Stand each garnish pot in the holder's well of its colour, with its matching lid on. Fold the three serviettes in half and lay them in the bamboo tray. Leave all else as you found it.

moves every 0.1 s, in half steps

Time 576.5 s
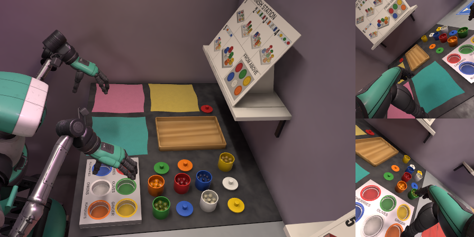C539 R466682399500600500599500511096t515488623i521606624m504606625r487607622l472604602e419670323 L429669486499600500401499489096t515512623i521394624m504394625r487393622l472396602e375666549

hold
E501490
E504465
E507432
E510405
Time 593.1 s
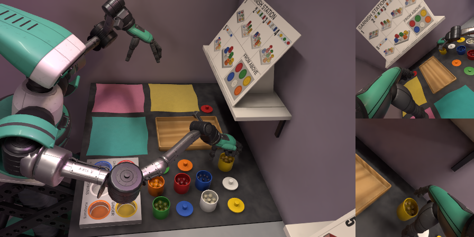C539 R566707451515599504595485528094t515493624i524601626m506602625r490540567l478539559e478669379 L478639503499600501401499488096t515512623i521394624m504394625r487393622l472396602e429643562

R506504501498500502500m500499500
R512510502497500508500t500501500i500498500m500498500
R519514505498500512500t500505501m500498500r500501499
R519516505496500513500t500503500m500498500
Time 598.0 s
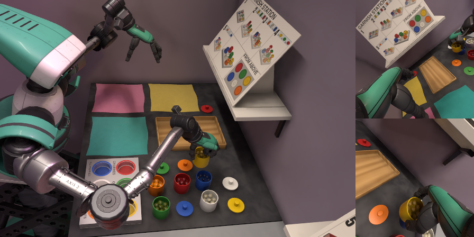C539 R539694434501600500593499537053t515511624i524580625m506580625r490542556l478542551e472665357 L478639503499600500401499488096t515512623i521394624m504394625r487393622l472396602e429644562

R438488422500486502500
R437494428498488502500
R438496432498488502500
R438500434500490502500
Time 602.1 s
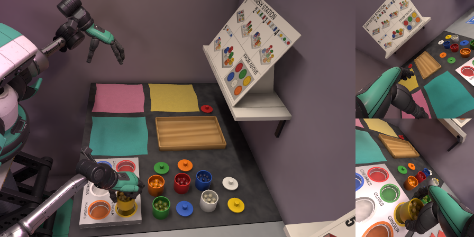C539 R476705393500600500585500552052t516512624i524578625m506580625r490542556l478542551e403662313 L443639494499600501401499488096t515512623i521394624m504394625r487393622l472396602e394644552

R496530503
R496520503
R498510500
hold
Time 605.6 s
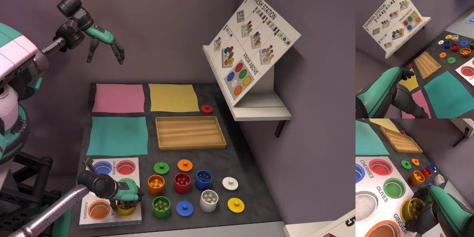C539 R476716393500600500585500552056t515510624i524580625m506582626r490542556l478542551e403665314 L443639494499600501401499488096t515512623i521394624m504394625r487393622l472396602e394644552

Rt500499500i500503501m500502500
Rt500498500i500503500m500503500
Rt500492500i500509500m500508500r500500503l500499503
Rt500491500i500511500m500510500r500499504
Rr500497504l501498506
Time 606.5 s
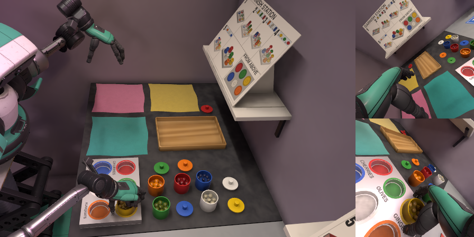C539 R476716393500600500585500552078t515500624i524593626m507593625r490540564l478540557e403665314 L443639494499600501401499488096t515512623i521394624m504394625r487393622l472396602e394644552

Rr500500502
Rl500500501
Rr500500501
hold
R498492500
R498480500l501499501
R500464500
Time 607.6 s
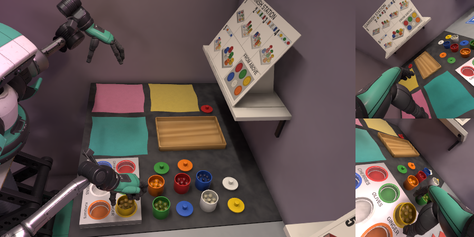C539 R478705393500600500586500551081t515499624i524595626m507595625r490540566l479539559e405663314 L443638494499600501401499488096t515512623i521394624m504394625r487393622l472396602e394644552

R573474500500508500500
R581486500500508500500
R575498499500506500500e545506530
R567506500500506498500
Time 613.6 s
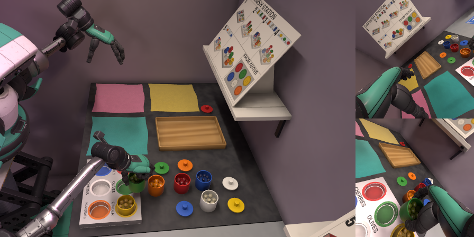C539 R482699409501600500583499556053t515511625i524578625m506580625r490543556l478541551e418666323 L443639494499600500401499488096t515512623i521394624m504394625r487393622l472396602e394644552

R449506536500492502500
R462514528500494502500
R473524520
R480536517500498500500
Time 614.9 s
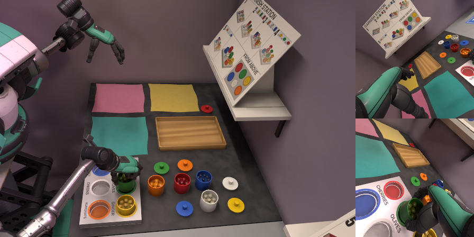C539 R473710416500600500580500560053t515511625i524578625m506580625r490543556l478541551e417669323 L443639494499600501401499488096t515512623i521394624m504394625r487393622l472396602e394643552

R498514498
R498516500
R500516500
R500516500t500515498i500492499
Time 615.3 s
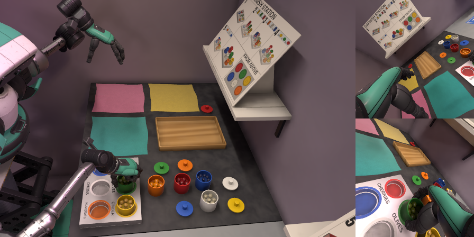C539 R472713415500600500580499560053t515511625i524578625m506580625r490543556l478541551e417670323 L443639494499600501401499488096t515512623i521394624m504394625r487393622l472396602e394643552

R500516500
R500510500
R498504500
hold
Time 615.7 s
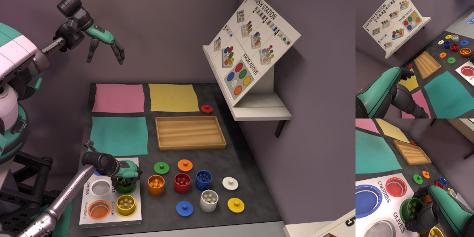C539 R473716415500600500580499560052t515511624i524578625m506580625r490543556l478541551e417671323 L443639494499600501401499488096t515512623i521394624m504394625r487393622l472396602e394643552

hold
R500500500t501511499i499494499m500495499
Rt500504500i500498500m500498500
Rt500499500i500501500m500501500
Rt500499500i500502500
Rt500498500i500502500m500502500
Rt500498500i500502500m500503500
Rt500495500i500507500m500506500r500499501l500499501
Rt500491500i500512500m500510500r500499502
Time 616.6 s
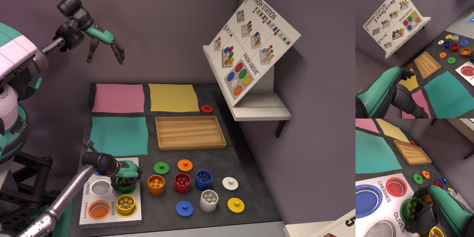C539 R472716415500600500580500560061t515507624i524582625m506584625r490543556l478541551e417671323 L443639494499600501401499488096t515512623i521394624m504394625r487393622l472396602e394643552

Rt500494500r500498506l501498505
Rr500499504l501499504
Ri499501500r500499506
Rr500499505l500500502
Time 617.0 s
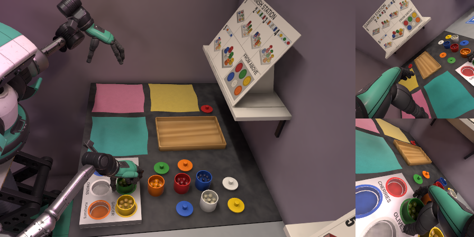C539 R472716415500600500580499560076t515501624i524592625m507592625r490541561l479540555e417671323 L443639494499600501401499488096t515512623i521394624m504394625r487393622l472396602e394643552

Rr500498503
Rr500500502l500500502
Rr500500501
R500496500l500500502
R500486500
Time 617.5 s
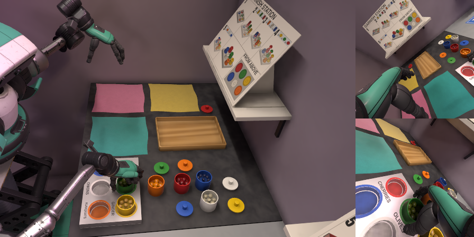C539 R472715415500600500580500560076t515501624i523592625m507592625r490540566l478539558e417671323 L443639494499600501401499488096t515512623i521394624m504394625r487393622l472396602e394643552

R500472500
R500458500l501500501
R500452500t500499500i500501500m500501500
R508456501500506500500
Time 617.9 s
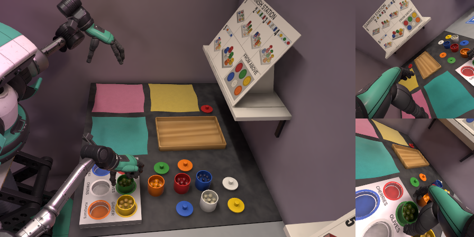C539 R473707415501600500580499559077t515501624i523592625m507593625r490540566l479539559e417669323 L443639494499600501401499488096t515512623i521394624m504394625r487393622l472396602e394643552

R520464501500512500500t500498500i500502500m500502500
R539470502500522500500
R555472504500530500500t500498500i500502500m500502500
R561478505500536500500
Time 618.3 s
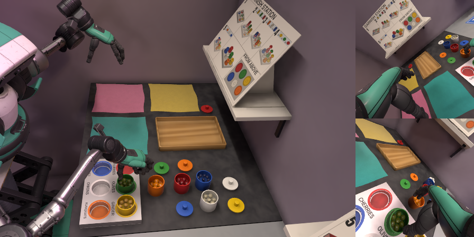C539 R482701416500600501590499545081t514499624i524594625m507595625r490540566l479539559e422668328 L443639494499600501401499488096t515512623i521394624m504394625r487393622l472396602e394643552

R561486505498536500500
R555494504498534500500
R549496505500532500500
R545500506500532498500
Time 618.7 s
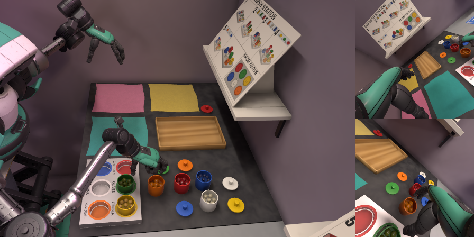C539 R493699417500600500598500521082t514498624i524595625m507595625r490540566l479539559e430668336 L443639494499600501401499488096t515512623i521394624m504394625r487393622l472396602e394643552

R543500506500530498500
R541502504500530498500
R541502504500530500500
R541502506500530500500
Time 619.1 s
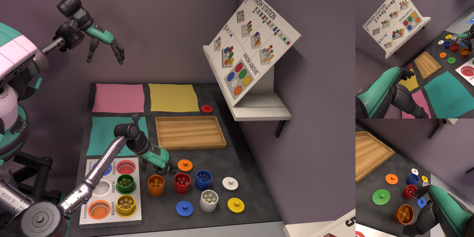C539 R502700418500600500600500500082t514498624i524595625m507595625r490540566l479539559e435668344 L443639494499600501401499488096t515512623i521394624m504394625r487393622l472396602e394643552

R541500506500530498500
R541502506498530498500
R541504504498530500500
R543504506500530500500
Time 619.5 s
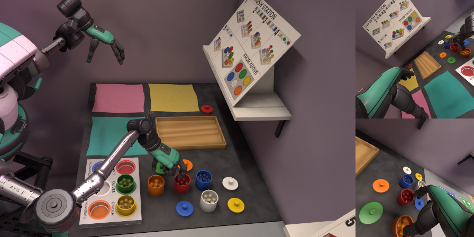C539 R511700419500600500598500478082t514498624i524595625m507595625r490540566l479539559e439667353 L443639494499600501401499488096t515512623i521394624m504394625r487393622l472396602e394643552

R547504505500528498500
R549514505500526498500
R549524505500526500500
R541526504500520500500
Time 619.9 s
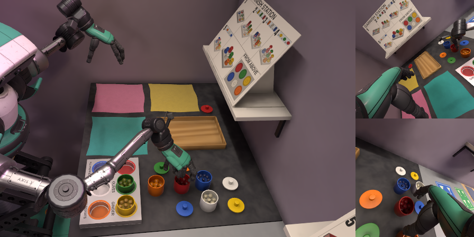C539 R521704421499600500591501460082t514498624i524595625m507595625r490540566l479539559e443667364 L443639494499600501401499488096t515512623i521394624m504394625r487393622l472396602e394643552

R529520504500514498500
R514510502
hold
hold
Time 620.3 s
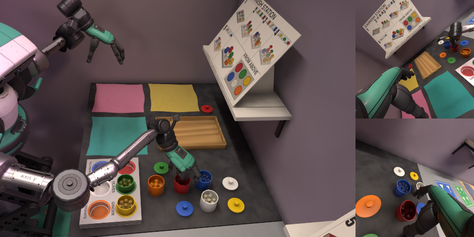C539 R524706421500600500590500456082t514498624i524595625m507595625r490540566l479539559e444667369 L443639494499600501401499488096t515512623i521394624m504394625r487393622l472396602e394643552

hold
R504510499
R506520501t501501500m500499500
R506530501i500499500
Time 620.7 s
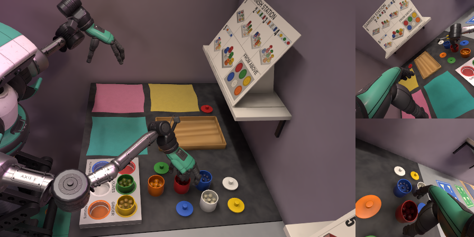C539 R525709421500600500590500456081t515499624i524595625m507595625r490540566l479539559e444668369 L443639494499600501401499488096t515512623i521394624m504394625r487393622l472396602e394643552

R504534499t500502500i500498500m500498500
R502534500t500505500i500497500m500498500
R500528500t500502500i500498500
R498518500t500504500i500498500m500498500
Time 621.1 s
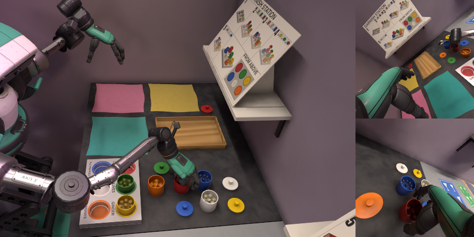C539 R525715421500600500590500456075t515502624i523592625m507593625r490540566l479539559e443670370 L443639494499600501401499488096t515512623i521394624m504394625r487393622l472396602e394643552

R498512500t500499500i501500500m500499500
Ri500501500
R500502500i500501500
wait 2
Rt500503500i500497500m500497500
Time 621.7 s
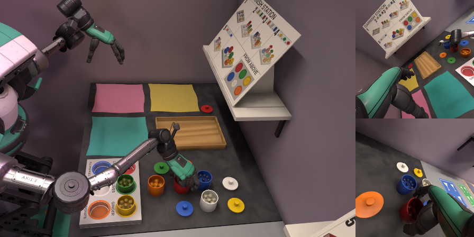C539 R525716421500600500590500456075t515501624i524592625m507592625r490540566l479539559e443671370 L443639494499600501401499488096t515512623i521394624m504394625r487393622l472396602e394643552

Rt500505500i500495500m500495500
Rt500505500i500495500m500495500
Rt500505500i500495500m500495500
Rt500505500i500495500m500495500
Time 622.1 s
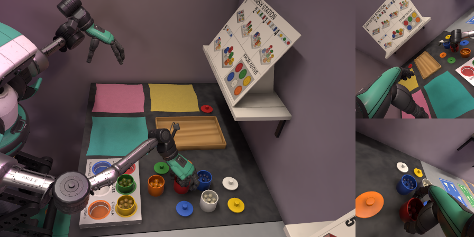C539 R525716421500600500590500456063t515507624i524586625m506586625r490540566l479539559e443671370 L443639494499600501401499488096t515512623i521394624m504394625r487393622l472396602e394643552

Rt500505500i500495500m500495500
Rt500504500i500495500m500495500
Rt500499500i500495500m500495500
Ri500495500m500499500
Ri500495500
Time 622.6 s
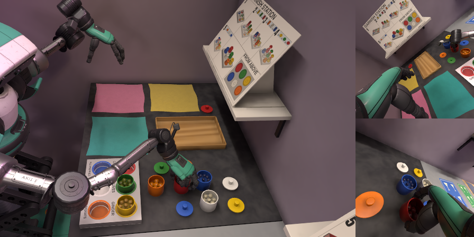C539 R525716421500600500590499456057t515508624i524580625m506581625r490540566l479539559e443671370 L443639494499600501401499488096t515512623i521394624m504394625r487393622l472396602e394643552

Rt500501500i500499500m500499500
Rt500507500i500498500m500497500
Rt500513500i499496500m500494499r500500497l500500497
Rt501516499i499493499m500493498
Rm500493498r500500497
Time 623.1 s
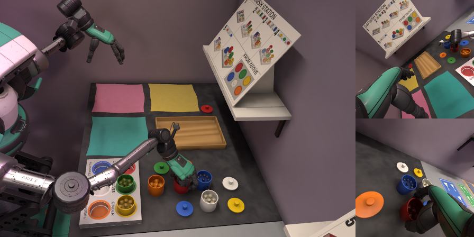C539 R525716421500600500590500456054t515510625i524578626m506580625r490540564l479539557e443671370 L443639494499600500401499488096t515512623i521394624m504394625r487393622l472396602e394643552

Rt501515498i499491498m500491498r500500497l501501498
Ri499492499l501501498
Rr500500497l501501498
Rt501516499m500492499r500500497l500500498
R500496500
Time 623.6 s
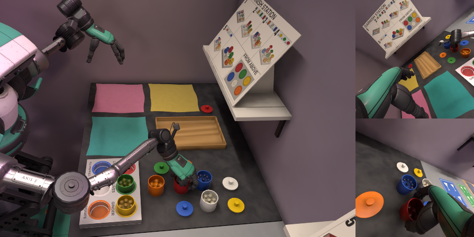C539 R525716421500600500590500456053t515510624i523578625m506579625r490540559l479540554e443671370 L443639494499600501401499488096t515512623i521394624m504394625r487393622l472396602e394643552

R500490500r500501497l500500498
R500480500
R500468500
R498458500r499501499l500501499
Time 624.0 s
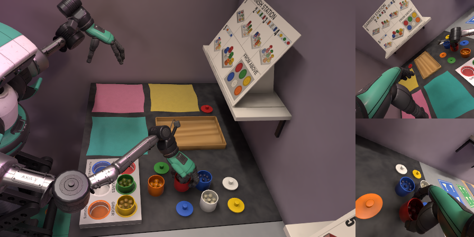C539 R525712421501600500590499456053t515510624i523578625m506579626r490541557l479541552e443669370 L443639494499600501401499488096t515512623i521394624m504394625r487393622l472396602e394643552

R490448503500498502500
R483444509500496502500
R470446514500490500500r500502499
R456454520500486500500
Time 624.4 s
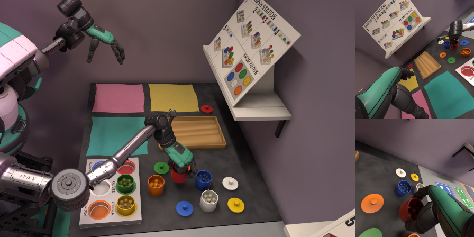C539 R520701423500600500592500460053t515510624i523578625m506579626r490542556l478542551e444665368 L443639494499600500401499488096t515512623i521394624m504394625r487393622l472396602e394643552

R445472524500482500500
R437488523500478500500
R423498525500472502500
R411500527500466502500e486518460
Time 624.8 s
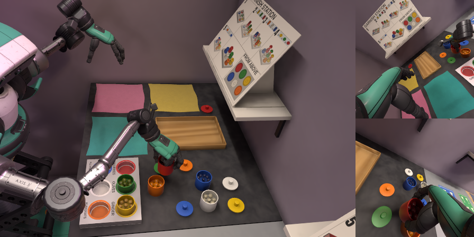C539 R506699428500600500597500477053t515510624i523578625m506579626r490543556l478542551e442665361 L443639494499600500401499488096t515512623i521394624m504394625r487393622l472396602e394644552

R401500528500464500500
R399500529500464500500
R403498526500464502500
R410500523500466502500
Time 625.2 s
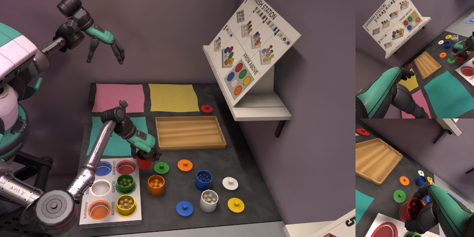C539 R486699434501600500600499503053t515510624i523578625m506579626r490543556l478542551e439668353 L443639494499600500401499488096t515512623i521394624m504394625r487393622l472396602e394644552

R424500519500472502500
R438504515500480502500
R453510511500486502500
R465520507500490502500
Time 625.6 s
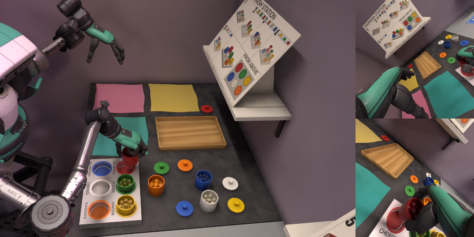C539 R474701437501600500599499516053t515510624i523578625m506579626r490543556l478542551e437669349 L443639494499600500401499488096t515512623i521394624m504394625r487393622l472396602e394644552

R474530504500492502500
R480538503500494502500
R486534502
R494524501500498500500
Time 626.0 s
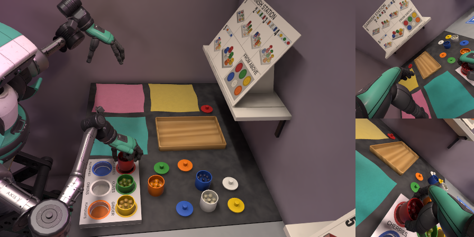C539 R470708437500600500598500520053t515510624i523578625m506579626r490543556l478542551e436672348 L443639494499600501401499488096t515512623i521394624m504394625r487393622l472396602e394644552

R498512500
hold
hold
hold
R498504500
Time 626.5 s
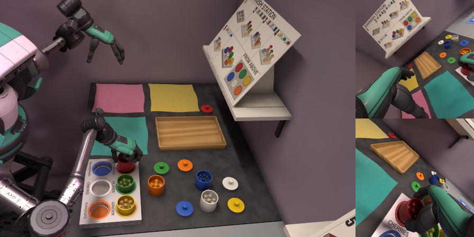C539 R470709437500600500598500520053t515510624i523578625m506579626r490543556l478542551e436673348 L443639494499600501401499488096t515512623i521394624m504394625r487393622l472396602e394643552

R496510503t500516498i500493499
R496514503
R498512500
R500514500
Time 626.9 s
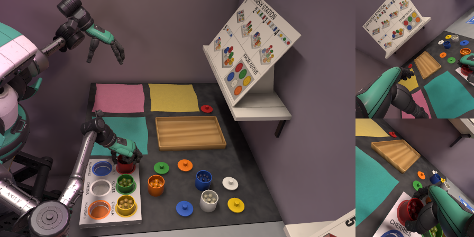C539 R470712437500600500598500520053t515510624i524578625m506579626r490543556l478542551e435674348 L443639494499600500401499488096t515512623i521394624m504394625r487393622l472396602e394644552

R500516500
R500518500
R500518500
hold
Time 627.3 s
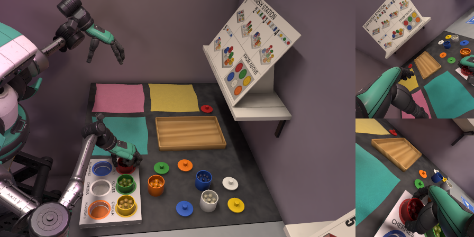C539 R470716437500600500598500520053t515510624i524578625m506579626r490543556l478542551e435676347 L443639494499600501401499488096t515512623i521394624m504394625r487393622l472396602e394644552

R498502500
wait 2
Rt501512499i499494499m500494498
Rt500504500i500498500m500498500
Rt500499500i500501500m500501500
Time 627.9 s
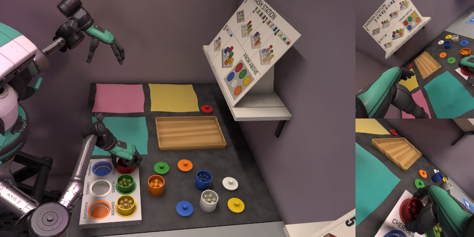C539 R470716438500600500598500520054t515510624i524578625m506580625r490543556l478542551e435676347 L443639494499600501401499488096t515512623i521394624m504394625r487393622l472396602e394644552

Rt500499500i500501500m500501500
Rt500498500i500502500m500502500
Rt500498500i500502500m500502500
Rt500495500i500507500m500507500r500499501l500499501
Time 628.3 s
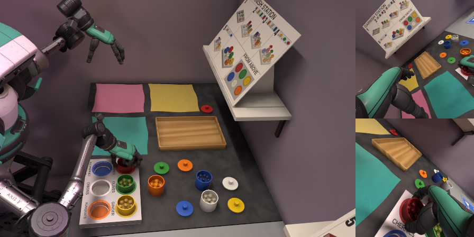C539 R470716438500600500598500520058t515508624i524580625m506582626r490543556l478542551e435676347 L443639494499600501401499488096t515512623i521394624m504394625r487393622l472396602e394644552

Rt500491500i500512500m500511500r500499502l500499504
Rt500494500r500498506l500499503
Ri499506500r500499504l501499506
Rr500499507l501499504
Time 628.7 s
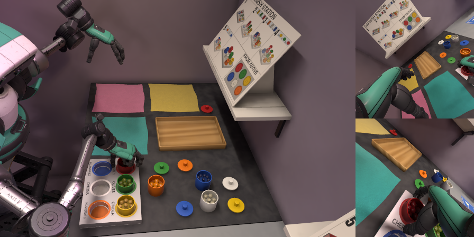C539 R470716438500600500598500520076t515501624i524592625m507592626r490541561l478540555e435676347 L443639494499600501401499488096t515512623i521394624m504394625r487393622l472396602e394644552

Rt500501500l501499504
Rr500499503
Rr500500502
R500500500r500500501
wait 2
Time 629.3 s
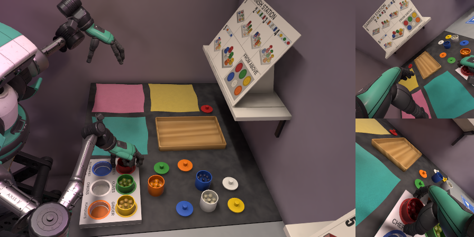C539 R470716437500600500598500520076t515501624i524593625m507593626r490540566l479539559e435676347 L443639494499600501401499488096t515512623i521394624m504394625r487393622l472396602e394644552

R500486500
R500472500
R500458500
R502454498t500499500i500501500m500501500
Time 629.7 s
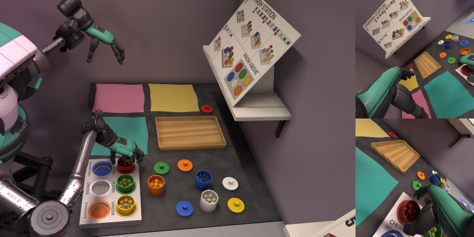C539 R470710437500600500598500520076t515501624i524593625m507593626r490540566l479539559e436674348 L443639494499600501401499488096t515512623i521394624m504394625r487393622l472396602e394644552

R514454488500494500500
R533458477500486500500t500497500i500503500m500503500
R555468462500480500500i500502500
R568476452500476500500i500502500
